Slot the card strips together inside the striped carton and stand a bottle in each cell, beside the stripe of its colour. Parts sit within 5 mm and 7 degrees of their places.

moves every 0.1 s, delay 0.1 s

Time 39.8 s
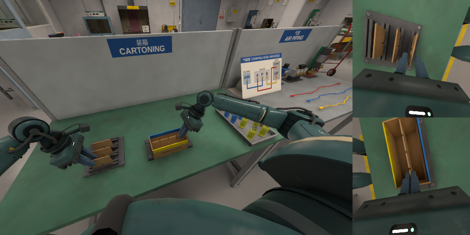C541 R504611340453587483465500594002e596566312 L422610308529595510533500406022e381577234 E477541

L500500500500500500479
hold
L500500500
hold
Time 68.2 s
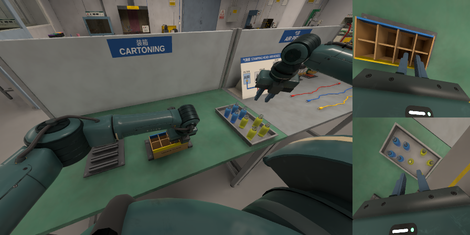C541 R593570357513594533593500463029e625533277 L506612333489594532595500532018e442550287 E477541

R492510520501497500500 L495473498
R489515529500496500500 L488465495500501500500
R486519536501495500500 L476465489500503500500
R485522540501495499500 L464470484500504500500
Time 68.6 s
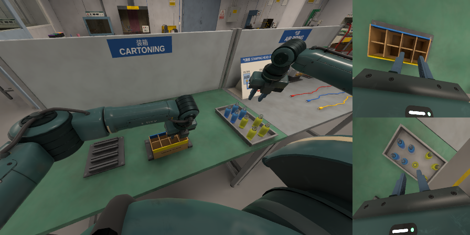C541 R589576367512593534594500467029e621539287 L502599332490594533595499531046e434543287 E477541

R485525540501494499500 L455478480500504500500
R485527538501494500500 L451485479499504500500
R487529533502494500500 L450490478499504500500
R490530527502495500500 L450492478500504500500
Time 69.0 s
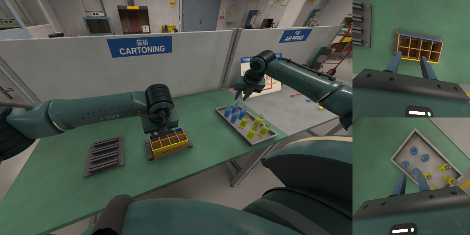C541 R582587384509593535597500475029e613549300 L482590323492594533597499525050e412539280 E477541

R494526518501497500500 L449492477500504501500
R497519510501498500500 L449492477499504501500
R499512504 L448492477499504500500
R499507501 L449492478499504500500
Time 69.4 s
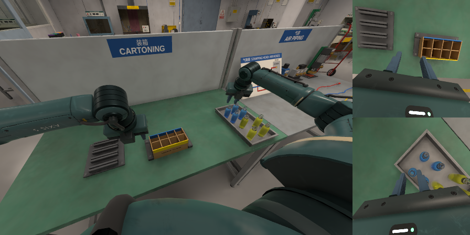C541 R580598391507593537598500480029e610552303 L460586314494594534598500518050e390538264 E477541

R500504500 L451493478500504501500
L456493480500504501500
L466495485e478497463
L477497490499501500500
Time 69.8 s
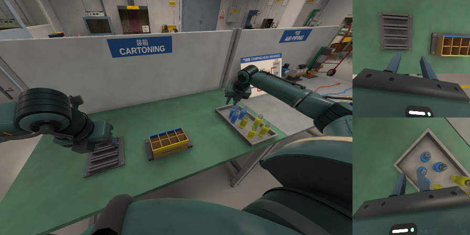C541 R580599391507593537598500480029e610552303 L440583306496594535599500513050e377537246 E477541

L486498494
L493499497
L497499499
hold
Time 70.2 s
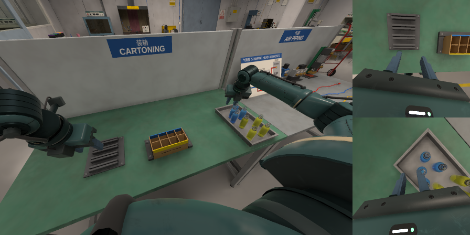C541 R580599391507593537598500480029e610553303 L434582303496594534599500512050e375537241 E477541

L500500500
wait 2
R505500498500501500500
R510499497500502499500
R514498496500503499500
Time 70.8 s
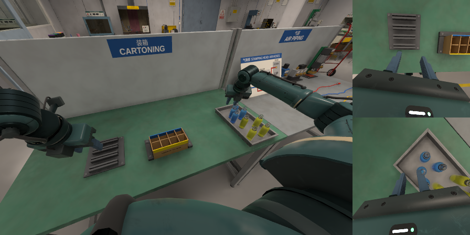C541 R581599390508593537598500479029e611552302 L434582303496594534599500512050e375537241 E477541

R515499496500503500500
R512501497500503500500
R507501498
R503501499
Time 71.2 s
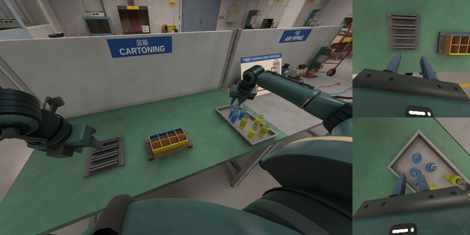C541 R587599389510592537597500475029e613550300 L434582303496594534599500512050e375537241 E477541

R501501500
hold
hold
hold
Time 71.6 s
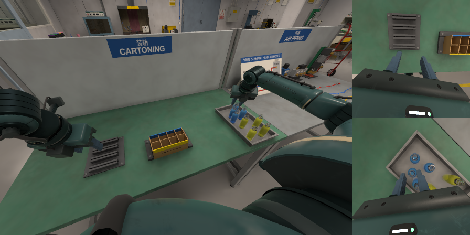C541 R587599389510592537597499475029e613550300 L434582303496594534599500512050e375537241 E477541

R501505500
R501511500499501501500
R501515500
R500515500
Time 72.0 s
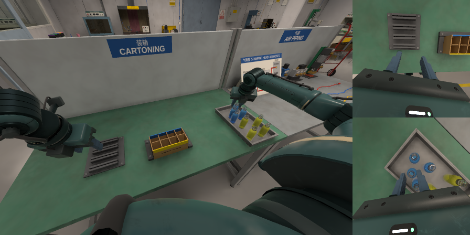C541 R587603389510593536597500474029e613551300 L434582303496594534599500512050e375537241 E477541

R500510500
R500505500
hold
R501501500
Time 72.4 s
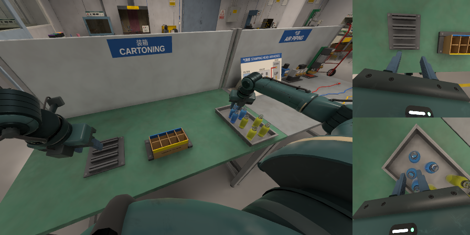C541 R587606389510593536597500474029e613552300 L434582303496594534599500512050e375537241 E477541

R500500500500500500471
R500500500
hold
hold
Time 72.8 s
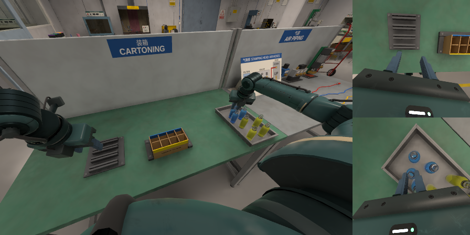C541 R588606389510593536597500474017e613552300 L434582303496594534599500512050e375537241 E477541

hold
hold
R500494500
R500486500
R500472500500498500500
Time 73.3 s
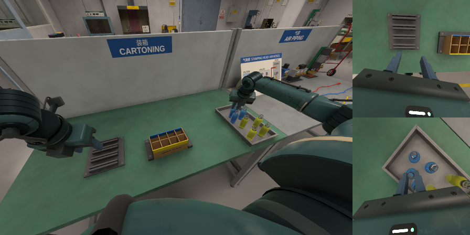C541 R588604389510593536597500474017e613551300 L434582303496594534599500512050e375537241 E477541

R499461500500496500500
R499454500500493500500
R498452499500490500500
R494458497500490500500
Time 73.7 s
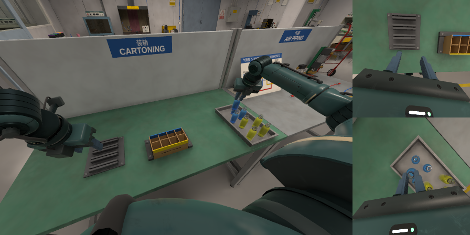C541 R587584389506593537599500484017e613548300 L434582303496594534599500512050e375537241 E477541

R487468494500492500500
R474479489500492500500
R462487483500490500500
R455495479500489500500
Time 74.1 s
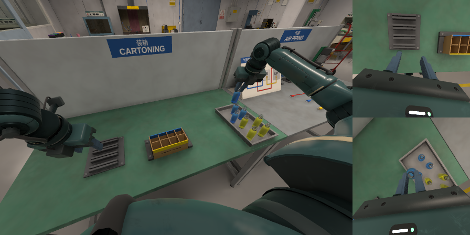C541 R576574384501593537600500498017e613547301 L434582303496594534599500512050e375537241 E477541

R453501477500489500500
R451503476499489501500e495502506
R451503476499489501500e492503509
R451503477500489500500e489505512
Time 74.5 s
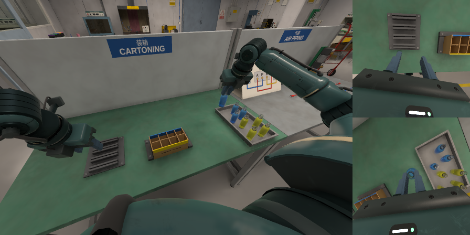C541 R555574374494593537599500514017e610548304 L434582303496594534599500512050e375537241 E477541

R452504477500489500500e486507514
R452504477500489500500e483507516
R452503477500489500500
R452503477499489501500
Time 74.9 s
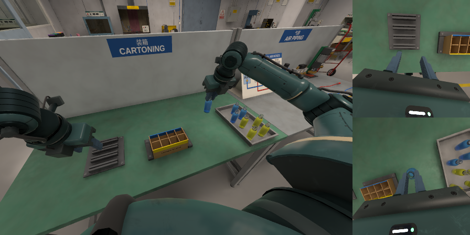C541 R534575363489593536595499531017e603551311 L434582303496594534599500512050e375537241 E477541

R451503476499489501500
R451503477500488500500
R451503477500488500500
R452503476500489500500
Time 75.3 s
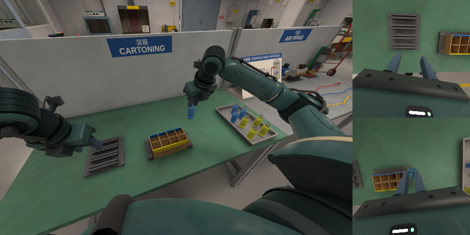C541 R512577353483593533588500547017e590555320 L434582303496594534599500512050e375537241 E477541

R452503476500489500500
R452503477500489501500
R452504477500489501500
R453506477500489500500
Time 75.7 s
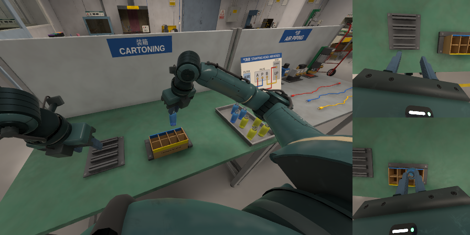C541 R491578343477593530579500561017e574557326 L434582303496594534599500512050e375537241 E477541

R456508478500490500500
R466510483500494501500
R477511489500497501500
R488510494
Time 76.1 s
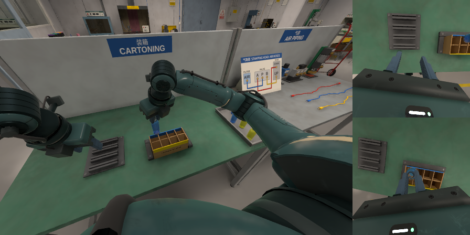C541 R476582335474593527573500568017e560560329 L434582303496594534599500512050e375537241 E477541

R496507498
R499504500
R500502500
hold
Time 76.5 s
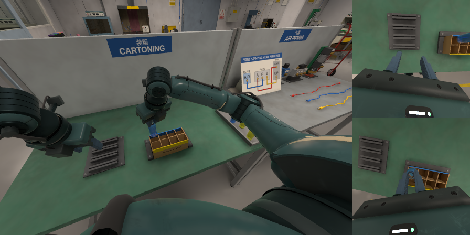C541 R475584334474593527573500569017e560561328 L434582303496594534599500512050e375537241 E477541

hold
R500504499
R501509498
R501512499
R500514499500500499500
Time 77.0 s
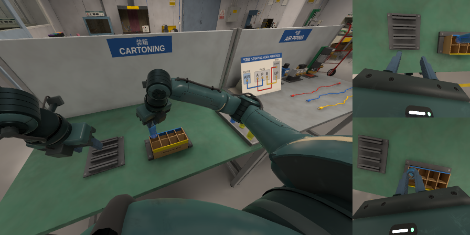C541 R475587334474593527573500569017e560562328 L434582303496594534599500512050e375537241 E477541

R500516500
R500519500
R501523500
R500525500
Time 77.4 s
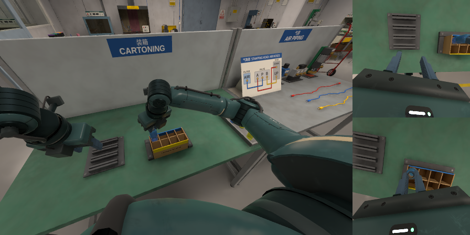C541 R475595334475593527573500569017e562566326 L434582303496594534599500512050e375537241 E477541

R500524500
R500519500
R500512500
R500507500
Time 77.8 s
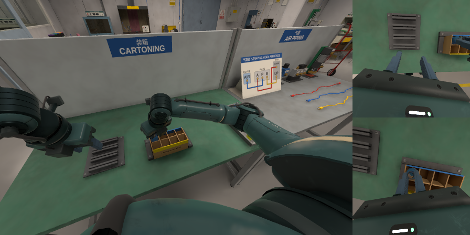C541 R475604334474593527573500569017e563570325 L434582303496594534599500512050e375537241 E477541

hold
hold
R500501500500500500512
hold
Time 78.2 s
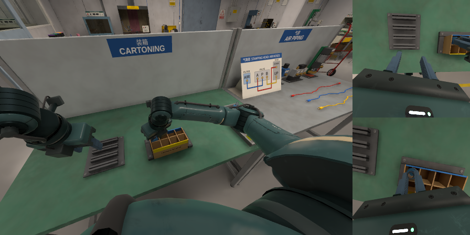C541 R475605334474593527573500569017e563570325 L434582303496594534599500512050e375537241 E477541

R500500500
hold
hold
hold
R500493500
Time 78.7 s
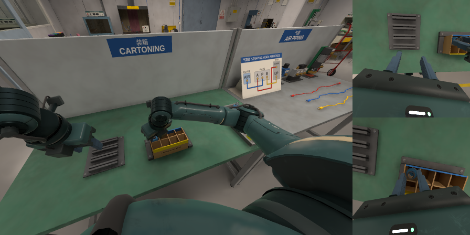C541 R475605334474593527573500569029e563570325 L434582303496594534599500512050e375537241 E477541

R501485501
R507477503500502500500
R515473506499504500500
R530476512499508500500
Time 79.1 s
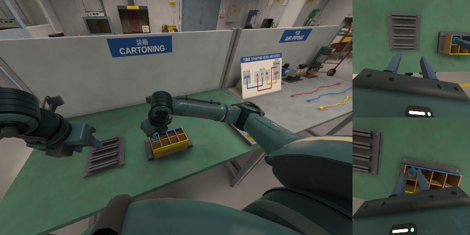C541 R477598335475593528574500567029e565566326 L434582303496594534599500512050e375537241 E477541

R543484518500512500500
R550492521500514500500
R552497522500514499500
R552499521500514499500
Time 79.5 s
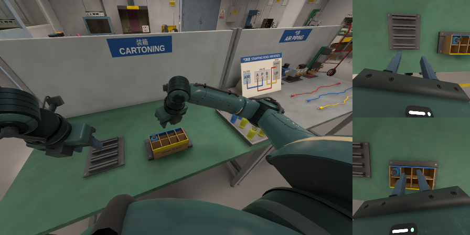C541 R496592343480593531585501553029e582562322 L434582303496594534599500512050e375537241 E477541

R552500521500514500500
R552500522500514500500
R552500522499514499500
R552500522500514499500
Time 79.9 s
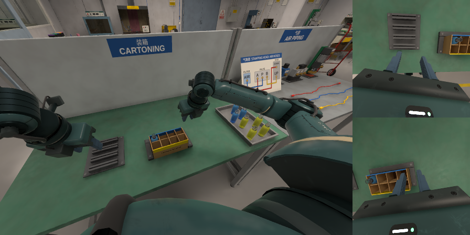C541 R519592352487593534594501534029e599557313 L434582303496594534599500512050e375537241 E477541

R552500521500514500500
R552500521500514500500
R552500521500515499500
R552499521500515499500
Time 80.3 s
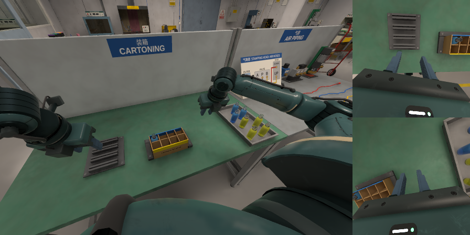C541 R542592362495593536599500513029e610551303 L434582303496594534599500512050e375537241 E477541

R552499521500514500500
R552500521500514500500
R552500521500514500500
R552503521500514500500
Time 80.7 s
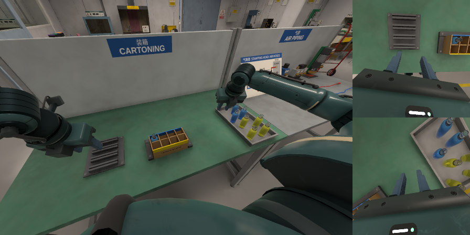C541 R565592371503593535600500491029e616547296 L434582303496594534599500512050e375537241 E477541

R549506519500513500500
R538510515500510499500
R525513510500505499500
R513512506500502500500
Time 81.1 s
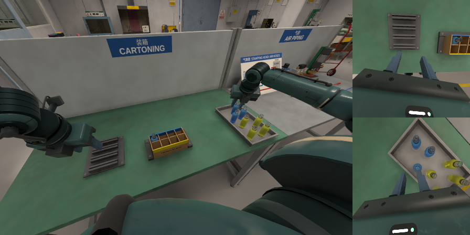C541 R584595378509594534597500475029e618546294 L434582303496594534599500512050e375537241 E477541

R505508502
R500505500
R500503500
hold
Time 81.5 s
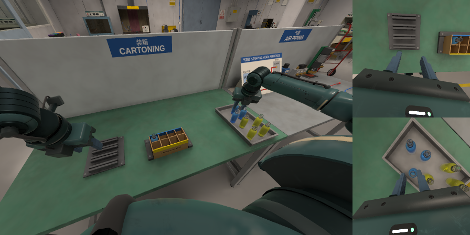C541 R586598379509594534596500474029e618546294 L434582303496594534599500512050e375537241 E477541

hold
hold
R500505498
R501511497
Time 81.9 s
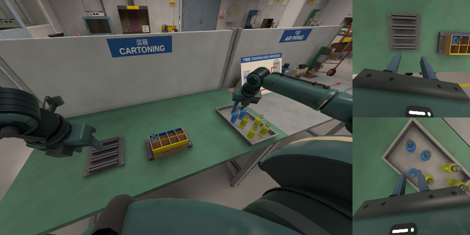C541 R586599379509594534596500474029e618546294 L434582303496594534599500512050e375537241 E477541

R501514498501501499500
R501515499
R500511500500500500500
R500506500
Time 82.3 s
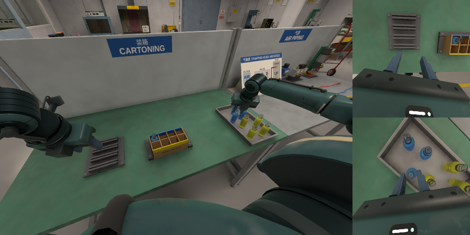C541 R586605378510593534596499473029e618546294 L434582303496594534599500512050e375537241 E477541

R500503500
hold
hold
R500500500500500500471
hold
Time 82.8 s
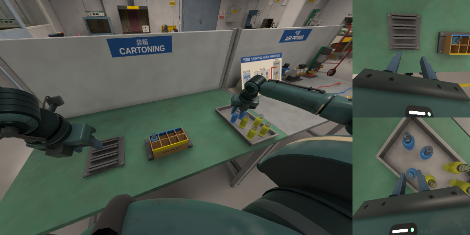C541 R586606378510593534596500473027e618547294 L434582303496594534599500512050e375537241 E477541

hold
hold
hold
hold
R500494500
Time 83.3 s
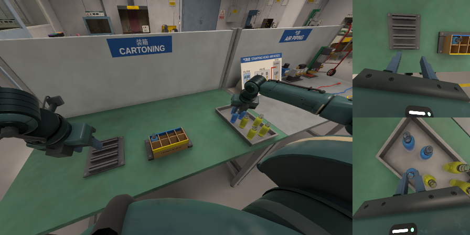C541 R586606378510593534596500473017e618547294 L434582303496594534599500512050e375537241 E477541

R499486500
R497474499500498500500
R493466497500495500500
R482466492500492500500
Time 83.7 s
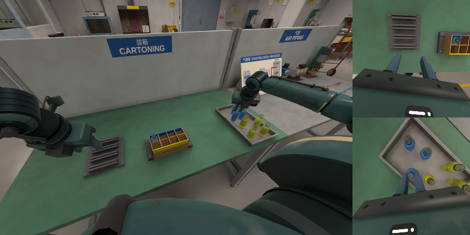C541 R585598378509593535597500475017e618545293 L434582303496594534599500512050e375537241 E477541

R469473488500490500500
R458483484500488500500
R453490482500487500500
R450495480500487500500
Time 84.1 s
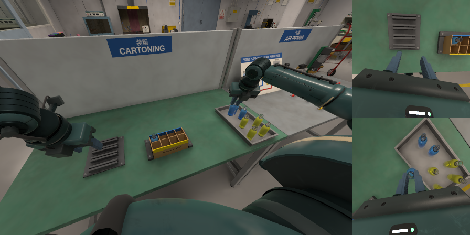C541 R571588372504593536600499491017e617546296 L434582303496594534599500512050e375537241 E477541

R450496480499487500500e489507515
R450497480499486500500e487507517
R450497480500486501500
R449497480500487501500
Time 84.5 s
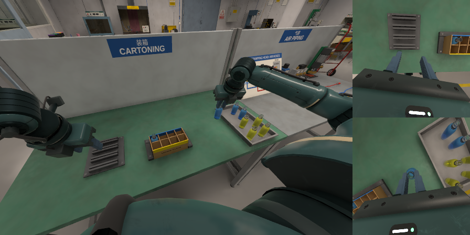C541 R549586364497593536599499512017e611549303 L434582303496594534599500512050e375537241 E477541

R450496480500487500500
R450497480499487500500
R450497480499487500500
R450497480500487500500
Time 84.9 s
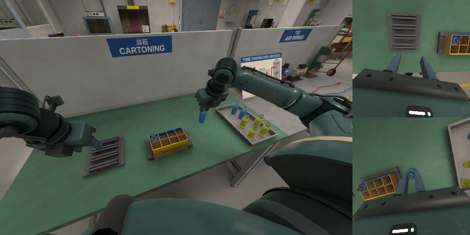C541 R527584355489593534595500531017e599555313 L434582303496594534599500512050e375537241 E477541

R450497480500487501500
R450497479500487501500
R451497480500487500500
R451499481500487500500
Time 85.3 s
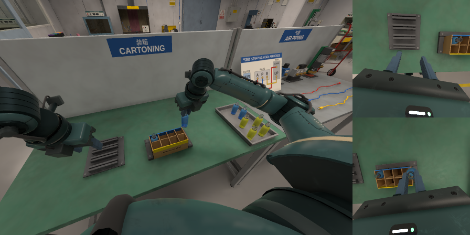C541 R505582346483593531587500549017e583558323 L434582303496594534599500512050e375537241 E477541

R454502481500488500500
R464505485500492501500
R475507490500495501500
R487508495
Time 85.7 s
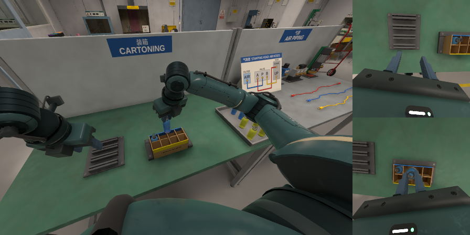C541 R487584338478593529579500562017e569560327 L434582303496594534599500512050e375537241 E477541

R495507498
R499504500
R500502500
hold
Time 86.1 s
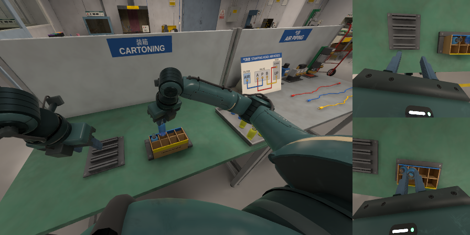C541 R484586337477593528578500563017e568561327 L434582303496594534599500512050e375537241 E477541

hold
hold
R501505500
R501510501
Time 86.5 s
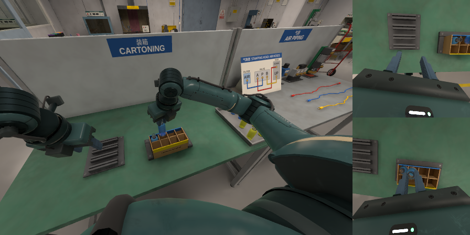C541 R485587337478593528578500562017e568562327 L434582303496594534599500512050e375537241 E477541

R501515501
R500517500
R500522500
R500527500
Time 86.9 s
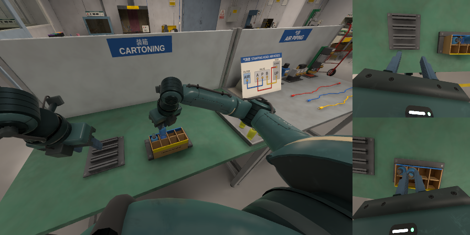C541 R485595338478593528578500563017e570565325 L434582303496594534599500512050e375537241 E477541

R500526500
R500521500
R500514500
R500508500
